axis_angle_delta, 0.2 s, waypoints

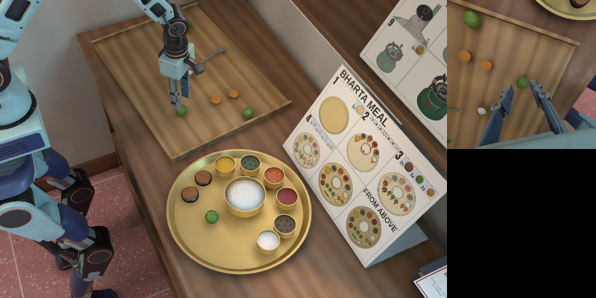R 486 -20 75, 0 2 -100, -77 -64 -1, 43. Base. Camera 181 -1020 1151, 25 56 -79, 91 -41 -1

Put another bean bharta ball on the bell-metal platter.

position: 0.0 0.1 -2.0; rotation: 0.55 0.58 0.60 0.1; gripper: 5.2
base: 0.0 0.0 0.0
